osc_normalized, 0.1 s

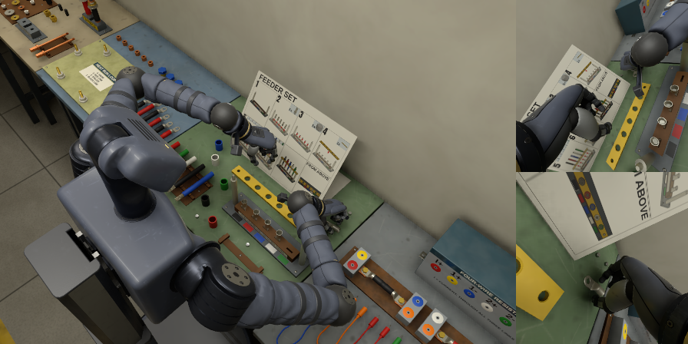R 564 -166 818, 4 -47 -88, 100 9 0, 15, tips 15 25 125, 16 68 125, 6 43 75, -10 40 66, -22 40 60. L 480 79 1003, 0 0 -100, -82 57 0, 14, tips 15 -27 124, 15 -67 126, 6 -44 74, -10 -40 66, -21 -39 60. Base. Camera -94 -491 2027, 42 43 -80, 72 -70 0

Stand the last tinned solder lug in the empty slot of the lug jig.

[0.000, -0.001, -0.005, 0.000, 0.000, 0.000, 0.67, 0.000, 0.000, 0.000, 0.000, 0.000, 0.000, 0.000, 0.000, 0.000, 0.000, 0.000, 0.000, 0.000, 0.000, 0.000, 0.000, 0.000, 0.000, 0.000, 0.000, 0.000, 0.70, 0.000, 0.000, 0.000, 0.000, 0.000, 0.000, 0.000, 0.000, 0.000, 0.000, 0.000, 0.000, 0.000, 0.000, 0.000, 0.000, 0.000, 0.000]
